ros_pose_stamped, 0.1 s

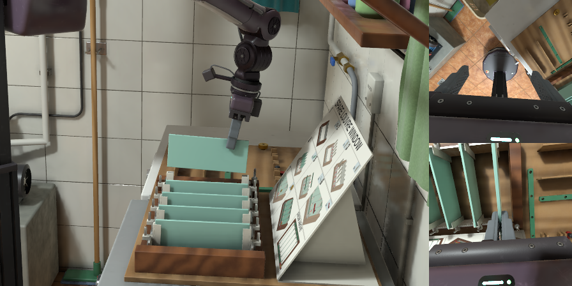R 273 -488 170, -13 13 -98, 70 71 0, 4. L 482 36 478, 0 0 -100, 0 -100 0, 110. Base. Camera -783 -1547 669, 65 69 -32, 73 -68 4
right_pose: {position: {x: 0.2733, y: -0.4878, z: 0.1700}, orientation: {x: -0.379, y: -0.921, z: -0.036, w: 0.086}}
right_gripper: {position: 0.0041}
left_pose: {position: {x: 0.4823, y: 0.0360, z: 0.4783}, orientation: {x: -1.000, y: 0.000, z: 0.001, w: 0.001}}
left_gripper: {position: 0.1100}
base: {forward: 0.0000, left: 0.0000, turn_left: 0.000}

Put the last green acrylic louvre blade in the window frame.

right_pose: {position: {x: 0.2735, y: -0.4877, z: 0.1680}, orientation: {x: -0.379, y: -0.921, z: -0.036, w: 0.086}}
right_gripper: {position: 0.0001}
left_pose: {position: {x: 0.4820, y: 0.0360, z: 0.4786}, orientation: {x: -1.000, y: 0.000, z: 0.001, w: 0.001}}
base: {forward: 0.0001, left: 0.0000, turn_left: 0.000}
